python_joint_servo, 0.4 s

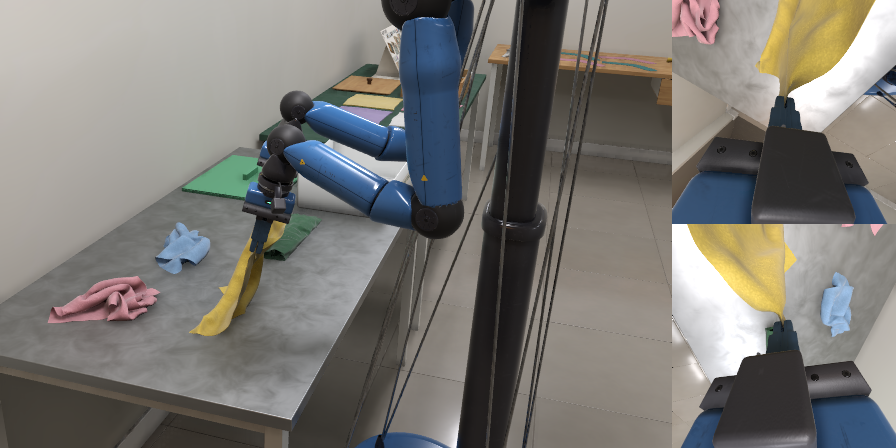R joints -26 -2 115 -4 -97 -77, 437 -58 1016, 27 5 -96, 94 20 27, 2. L joints -12 -17 126 -6 -96 -63, 374 177 1002, 25 5 -97, -93 -27 -26, 2. Torso joints 842. Base. Camera -130 1430 1612, 24 -89 -38, -96 -28 4
right.servo_j([-0.457, -0.035, 2.003, -0.073, -1.701, -1.344])
right.gripper.move(0.002)
left.servo_j([-0.211, -0.292, 2.198, -0.105, -1.667, -1.103])
left.gripper.move(0.002)
torso.move(0.842)
base.move(0.000, 0.000, 0.000)

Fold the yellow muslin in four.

right.servo_j([-0.515, -0.049, 2.149, -0.131, -1.751, -1.261])
right.gripper.move(0.000)
left.servo_j([-0.098, -0.245, 2.341, -0.083, -1.740, -1.376])
left.gripper.move(0.005)
